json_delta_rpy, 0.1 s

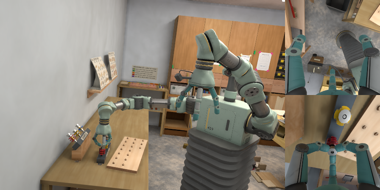R 521 -503 91, 0 0 -100, -53 85 0, 17, tips 0 -17 131, 14 7 131, -14 9 132. L 563 113 504, 0 0 -100, 0 -100 0, 142, tips 0 82 147, 71 -41 147, -71 -41 147. Base. Camera 1254 514 711, -69 -69 -22, -72 69 10

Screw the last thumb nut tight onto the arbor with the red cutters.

{"right": {"rotation": {"roll": 0.1, "pitch": -0.1, "yaw": -11.6}, "grip": 0.01, "index": {"index_x": -1.1, "index_y": 1.1, "index_z": 0.0}}}
